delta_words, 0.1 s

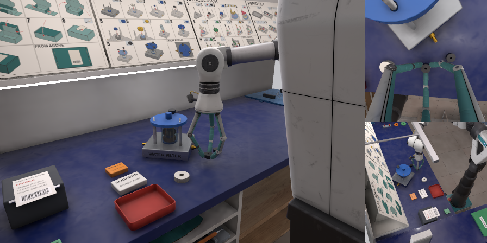R 76 374 712, 0 100 0, 98 0 21, 21, tips 0 -17 199, 14 8 199, -16 8 199. Base. Camera 408, -1 35 94, 100 2 0

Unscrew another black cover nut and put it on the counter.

R down 17 cw 4 close 15t500514496i485490494m517487493 B500500500
